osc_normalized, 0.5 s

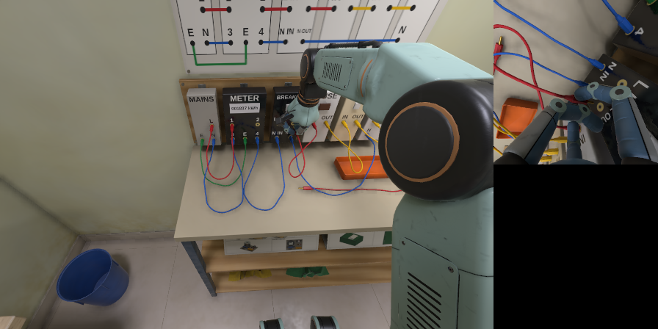R 610 10 125, 26 0 -97, 97 -1 26, 18, tips 0 28 102, 10 1 132, -12 1 132. Base. Camera 75 205 535, 70 -4 -72, -6 -100 0

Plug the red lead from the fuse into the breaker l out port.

[0.059, -0.012, 0.018, 0.000, -0.001, -0.058, 0.96, 0.000, 0.000, 0.000, 0.000, 0.000, 0.000, 0.000, 0.000, 0.000, 0.000, 0.000, 0.000]
